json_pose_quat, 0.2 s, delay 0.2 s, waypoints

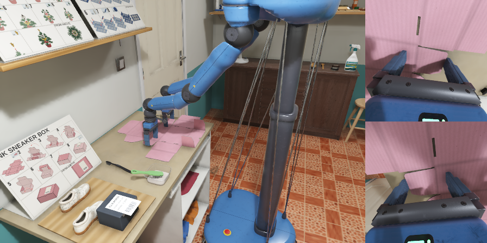R 595 -132 19, 1 -7 -100, -6 100 -7, 94. L 581 125 19, 0 8 -100, -6 100 8, 94. Base. Camera -153 1226 807, 38 -80 -46, -91 -41 -3
{"right": {"position": [0.595, -0.132, 0.019], "rotation": [0.002, -0.028, 0.999, -0.036], "gripper": 0.094}, "left": {"position": [0.581, 0.125, 0.019], "rotation": [0.001, 0.030, -0.999, -0.038], "gripper": 0.094}, "base": [0.000, 0.000, 0.000]}

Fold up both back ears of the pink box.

{"right": {"position": [0.594, -0.125, 0.017], "rotation": [0.002, -0.028, 0.999, -0.040], "gripper": 0.092}, "left": {"position": [0.581, 0.119, 0.017], "rotation": [0.001, 0.030, -0.998, -0.047], "gripper": 0.092}, "base": [0.000, -0.001, 0.000]}
